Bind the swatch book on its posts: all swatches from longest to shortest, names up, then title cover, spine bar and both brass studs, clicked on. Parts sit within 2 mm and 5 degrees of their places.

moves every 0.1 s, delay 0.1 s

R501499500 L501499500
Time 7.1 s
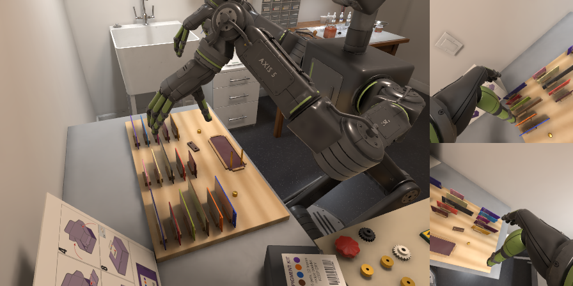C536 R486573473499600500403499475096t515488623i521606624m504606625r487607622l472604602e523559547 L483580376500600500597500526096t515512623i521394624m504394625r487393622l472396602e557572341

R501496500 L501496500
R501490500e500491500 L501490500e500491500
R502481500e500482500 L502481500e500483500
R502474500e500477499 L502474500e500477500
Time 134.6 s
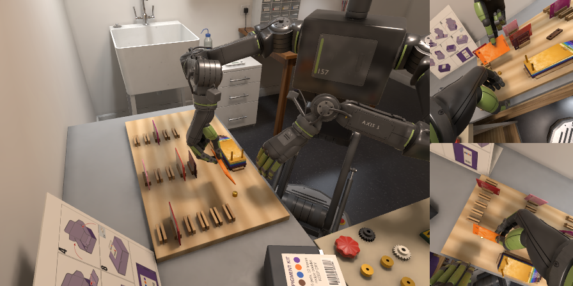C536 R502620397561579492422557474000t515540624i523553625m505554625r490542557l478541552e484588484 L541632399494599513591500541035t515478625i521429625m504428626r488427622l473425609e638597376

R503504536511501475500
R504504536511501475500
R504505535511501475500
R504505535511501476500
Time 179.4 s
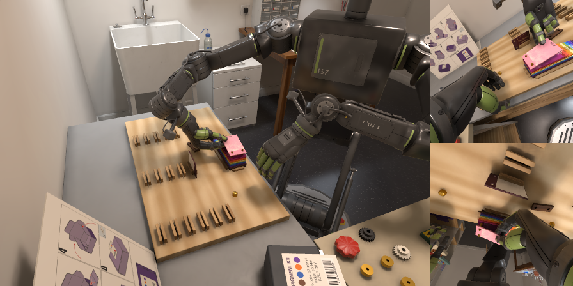C536 R507631427598519507480596518000t515541624i524554625m507554626r490543556l478542551e484594494 L541632399494599513591500541035t515478625i521429625m504428626r488427622l473425609e638597376

R501498500
hold
hold
Rt501511496i499495498m499494497
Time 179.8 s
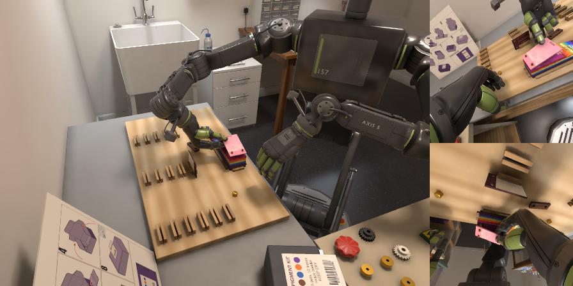C536 R507630427598520508479595522000t515541624i524554625m507554626r490543556l478542551e484594493 L541632399494599513591500541035t515478625i521429625m504428626r488427622l473425609e638597376

Rt500504499i500498499m500498499e499496499
Rt500499500i500501500m500501500
Rt500497500i500503500m500503500
R502500501500500499500t500495500i500505500m500505500
Rt500493500i500507500m500507500r500498504l500498503
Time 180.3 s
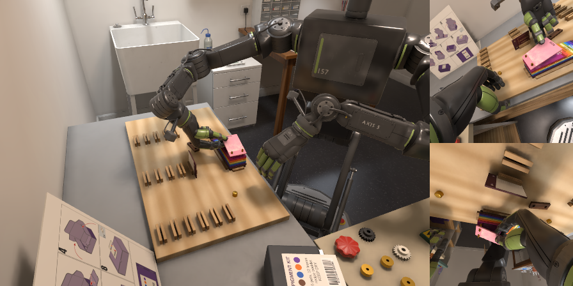C536 R507630427598520508479595521003t515538625i524556625m506556626r490543556l478542551e484593493 L541632399494599513591500541035t515478625i521429625m504428626r488427622l473425609e638596376

R501499500t500495500i500504500m500504500r500499504l501497505
Rr500498507l501497505
Rm500502500r500500504l501499504
Rr500500503l500500504e498494500
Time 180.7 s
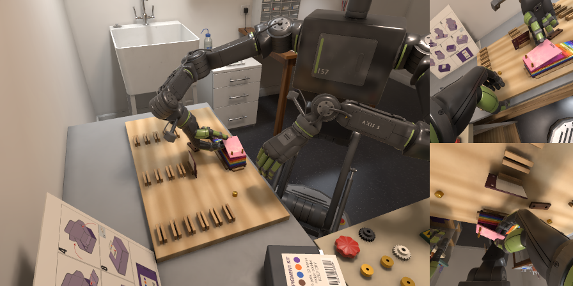C536 R507630427598519508480596522013t515533625i524561625m506560625r490541562l479539556e484593493 L541632399494599513591500541035t515478625i521429625m504428626r488427622l473425609e638596376

R501499501r500500502
R500499503500500501500r500500502
R498499504499500502500
R494498508499500503500r500500502
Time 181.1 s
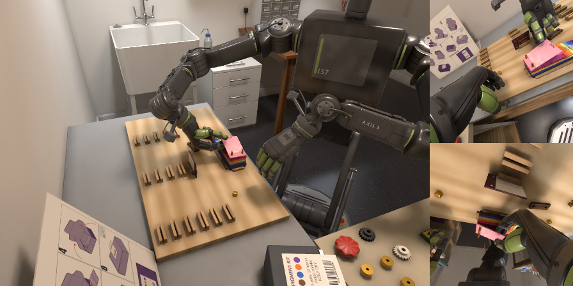C536 R507631428598520508479595521013t515533625i524561625m506561625r490541564l478539559e483591494 L541632399494599513591500541035t515478625i521429625m504428626r488427622l473425609e638597376

R490497512498500505500r500499501
R485494513497500509500r500499501
R483491510495500513500m500499500
R485485506493500519500
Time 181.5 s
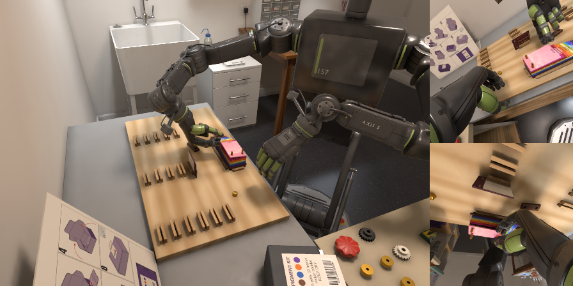C536 R501630432595530507469593518014t515533625i524561625m506562625r490540566l478539559e482588501 L541632399494599513591500541035t515478625i521429625m504428626r488427622l473425609e638597376

R487480502491500523500
R490477499490500525500
R493479497489499525500
R494486494488496524500
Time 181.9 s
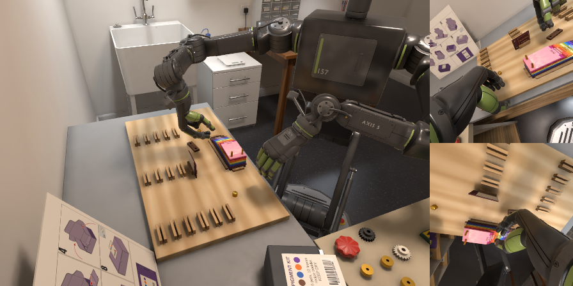C536 R495623432580561500439579506013t515533625i524561625m506561625r490540566l478539559e481581508 L541632399494599513591500541035t515478625i521429625m504428626r488427622l473425609e638597376

R494494492488495524500
R495499491487494523500
R495502491487493523500
R495502491487493523500
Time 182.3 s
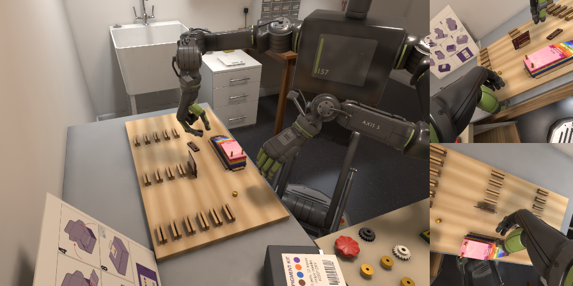C536 R491622428554584492416553487013t515533625i524561625m506561625r490540566l478539559e481579513 L541632399494599513591500541035t515478625i521429625m504428626r488427622l473425609e638597376

R496502491487493523500
R495504490487493522500
R494506489488493521500
R492509488489495518500
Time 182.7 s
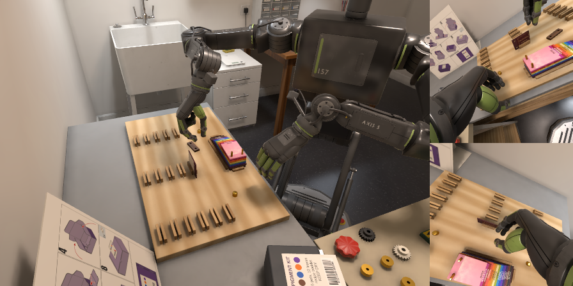C536 R487624423525594479406519471013t515533625i524561625m506561625r490540566l478539559e482579517 L541632399494599513591500541035t515478625i521429625m504428626r488427622l473425609e638597376

R491512487491496514500
R493511489494497510500
R495508492497499506500
R498504496
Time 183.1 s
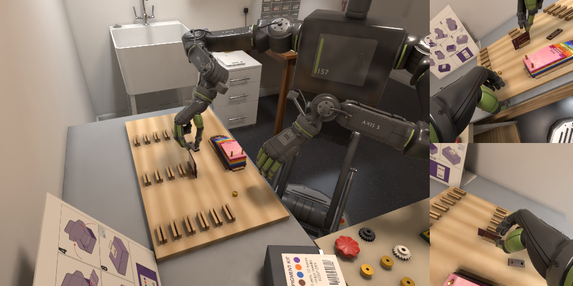C536 R482629418509595470407498465013t515533625i524561625m506561625r490540566l478539559e483582517 L541632399494599513591500541035t515478625i521429625m504428626r488427622l473425609e638597376

hold
hold
hold
R501504502
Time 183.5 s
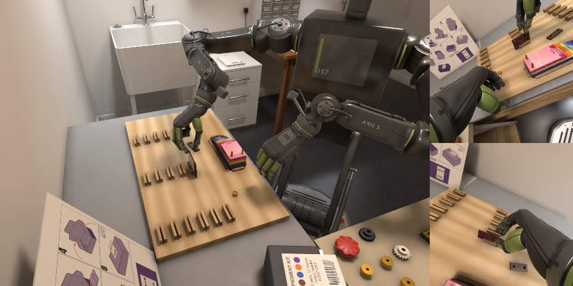C536 R482630417508595469406496465013t515533625i524561625m506561625r490540566l478539559e483582516 L541632399494599513591500541035t515478625i521429625m504428626r488427622l473425609e638597376

R500510502
R500512501499500501500
R501510500
R502506501
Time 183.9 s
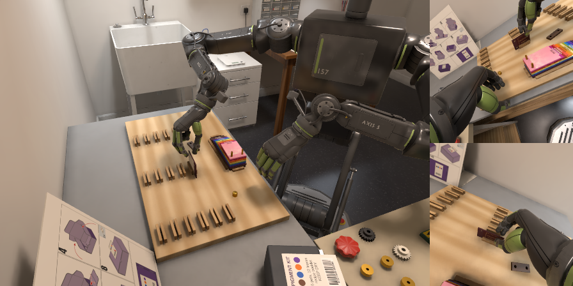C536 R481635418507595468406495465013t515533625i524561625m506561625r490540566l478539559e483584517 L541632399494599513591500541035t515478625i521429625m504428626r488427622l473425609e638597376

hold
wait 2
Rt500506500i500495500m500495500
R501498500
Rt500506500i500495500m500495500
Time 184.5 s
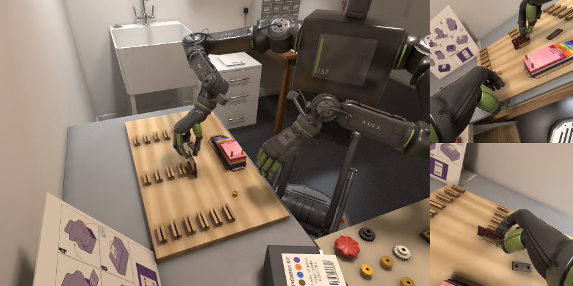C536 R481636418507595468406495465008t515535625i524559626m506558625r490540566l478539559e483584517 L541632399494599513591500541035t515478625i521429625m504428626r488427622l473425609e638597376

Rt500506500i500494500m500495500
Rt500505500i500495500m500495500
Rt500503499i499498499m500498499
Rt501509496i499497498m499497498r500500499l501500499
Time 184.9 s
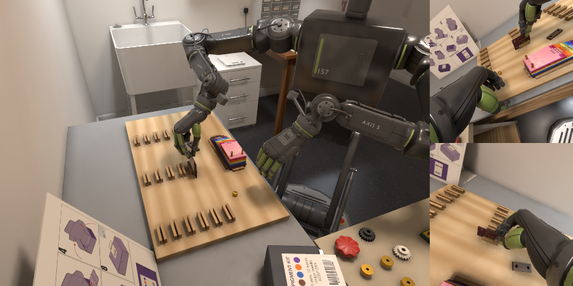C536 R481635418507594468406495465000t515539626i524554626m507554626r490540566l478539559e483584517 L541632399494599513591500541035t515478625i521429625m504428626r488427622l473425609e638597376

Rt502515494i498495497m499495496r500500497l501500497
Rt502515494m499494497
Ri498493498m500493497r500500497
Rr500500497l501501498
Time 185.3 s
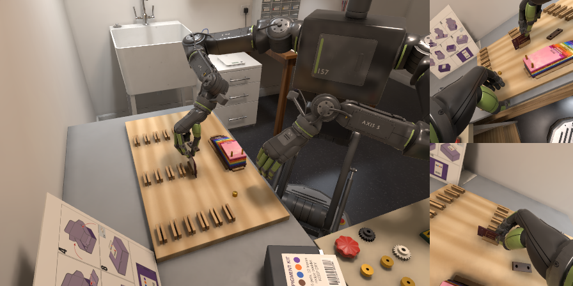C536 R481635418507595468406495465000t515541624i523554625m506554625r490540563l479539556e483584517 L541632399494599513591500541035t515478625i521429625m504428626r488427622l473425609e638597376

Ri499492497l501501498
R501496500i499493497r500500497l500500498
R501492500r500500497l500500498
R502482501
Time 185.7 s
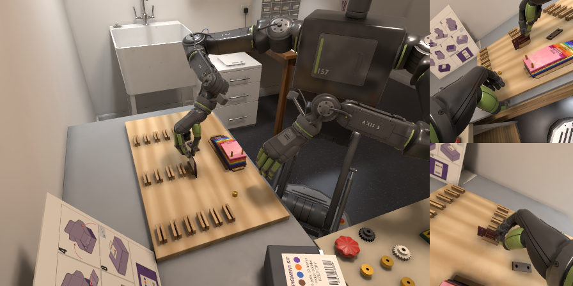C536 R481635418507594468406495465000t515540624i524554625m507554625r490540560l479540554e483584517 L541632399494599513591500541035t515478625i521429625m504428626r488427622l473425609e638597376

R502470501r500501498l500501498
R502465501502500497500
R504467501504500492500
R506477502506500486500r499501499l500501499
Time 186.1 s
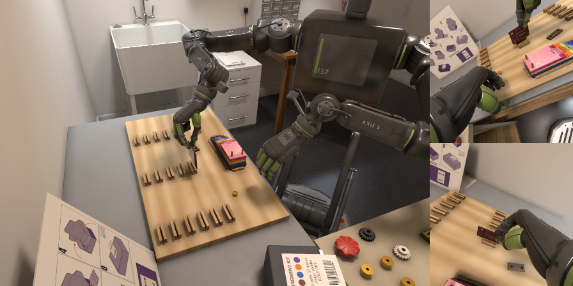C536 R482623418510595470406499465000t515540624i524554625m507554625r490541558l479541552e482580517 L541632399494599513591500541035t515478625i521429625m504428626r488427622l473425609e638597376

R509489503509501481500
R511498503511501477500
R512500503511501475500r500501499
R512501504511501475500
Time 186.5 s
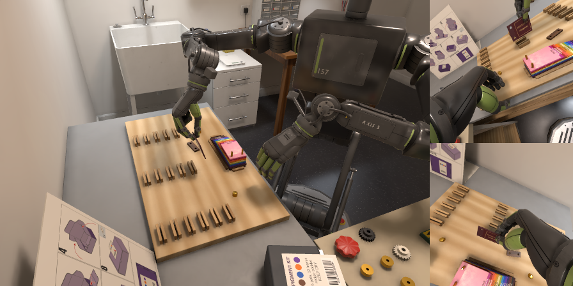C536 R487619420538591482410531468000t515540624i524554625m507554625r490542557l478542551e481580512 L541632399494599513591500541035t515478625i521429625m504428626r488427622l473425609e638597376

R512501504511501475500
R512502503511501475500e499503485
R512502503510501476500
R513502504510501476500
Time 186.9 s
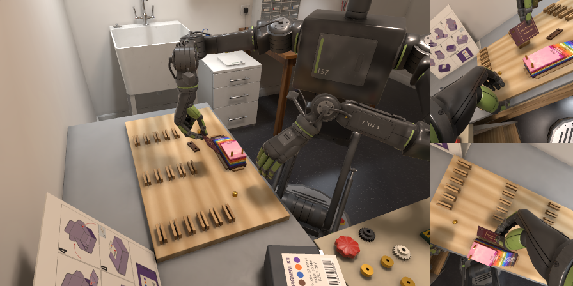C536 R492620421569572495429566477000t515541624i524554625m507554625r490542556l478542551e481582506 L541632399494599513591500541035t515478625i521429625m504428626r488427622l473425609e638596376

R513503504511501475500
R513504504511501475500
R514506504511501476500
R517509506510501478500
